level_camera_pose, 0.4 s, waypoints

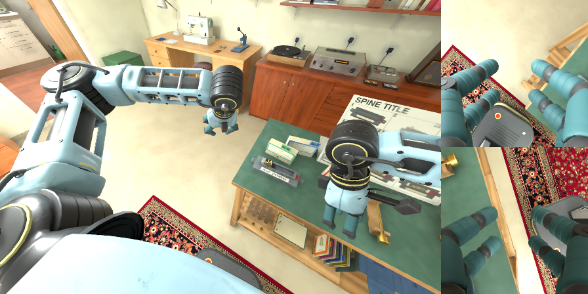R 301 386 96, 32 88 -35, -73 0 -68, 32, tips 19 -24 131, 19 24 131, -19 24 131, -19 -24 131. L -2 346 387, -7 88 46, 99 0 15, 32, tips 19 24 131, 19 -24 131, -19 -24 131, -19 24 131. Base. Head 25 49. Camera 566, 0 76 65, 100 0 0
R575597274532588465427500432032t500500500i500500500m500500500r500500500 L499586347493588546599500515032t500500500i500500500m500500500r500500500 B500500500 E500500

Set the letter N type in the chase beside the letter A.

Ri500500499m500499500r500501500 L500586347493588546599500515032 B470401552
